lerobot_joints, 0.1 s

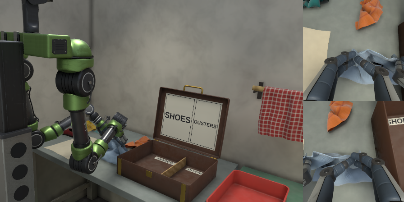R joints -14 2 112 33 -78 97, 560 -61 887, 50 0 -87, 0 -100 0, 0, tips 0 -6 143, 12 3 144, -12 7 145. L joints -13 2 112 34 -79 96, 562 63 890, 50 0 -87, 0 -100 0, 0, tips 0 10 145, 12 -2 146, -12 -2 146. Torso joints 608. Base. Camera -603 -1075 1532, 80 56 -23, 58 -81 5
{"right_j1.pos": -13.8, "right_j2.pos": 1.8, "right_j3.pos": 112.2, "right_j4.pos": 32.9, "right_j5.pos": -77.9, "right_j6.pos": 96.7, "right_grip.pos": 0, "right_thumb_x.pos": 0.0, "right_thumb_y.pos": -5.6, "right_thumb_z.pos": 142.8, "right_index_x.pos": 11.5, "right_index_y.pos": 2.6, "right_index_z.pos": 144.0, "right_middle_x.pos": -11.5, "right_middle_y.pos": 7.2, "right_middle_z.pos": 145.1, "left_j1.pos": -13.2, "left_j2.pos": 2.2, "left_j3.pos": 112.3, "left_j4.pos": 33.6, "left_j5.pos": -78.7, "left_j6.pos": 96.1, "left_grip.pos": 0, "left_thumb_x.pos": 0.0, "left_thumb_y.pos": 10.4, "left_thumb_z.pos": 144.7, "left_index_x.pos": 11.5, "left_index_y.pos": -2.3, "left_index_z.pos": 146.4, "left_middle_x.pos": -11.5, "left_middle_y.pos": -2.0, "left_middle_z.pos": 145.8, "t1.pos": 608.3, "forward.pos": 0.0, "left.pos": 0.0, "turn_left.pos": 0.0}

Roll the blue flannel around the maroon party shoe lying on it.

{"right_j1.pos": -15.4, "right_j2.pos": -4.8, "right_j3.pos": 116.9, "right_j4.pos": 32.0, "right_j5.pos": -70.6, "right_j6.pos": 93.0, "right_grip.pos": 0, "right_thumb_x.pos": 0.0, "right_thumb_y.pos": 1.3, "right_thumb_z.pos": 139.6, "right_index_x.pos": 11.5, "right_index_y.pos": -0.5, "right_index_z.pos": 142.8, "right_middle_x.pos": -11.5, "right_middle_y.pos": 0.6, "right_middle_z.pos": 142.7, "left_j1.pos": -14.9, "left_j2.pos": -4.9, "left_j3.pos": 117.5, "left_j4.pos": 32.2, "left_j5.pos": -71.5, "left_j6.pos": 92.5, "left_grip.pos": 0, "left_thumb_x.pos": 0.0, "left_thumb_y.pos": -1.2, "left_thumb_z.pos": 139.7, "left_index_x.pos": 11.5, "left_index_y.pos": 7.0, "left_index_z.pos": 142.2, "left_middle_x.pos": -11.5, "left_middle_y.pos": 6.0, "left_middle_z.pos": 142.0, "t1.pos": 608.3, "forward.pos": 0.0, "left.pos": 0.0, "turn_left.pos": 0.0}
